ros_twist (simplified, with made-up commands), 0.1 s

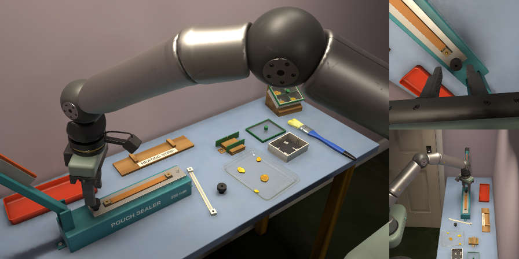R 550 442 107, 5 5 -100, -79 62 -1, 40. Camera -42 614 685, 66 -48 -58, -58 -81 1

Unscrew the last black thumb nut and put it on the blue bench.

twist: {linear: {x: -0.009, y: 0.007, z: -0.035}, angular: {x: 0.00, y: 0.00, z: 0.00}}
gripper: {position: 0.040}
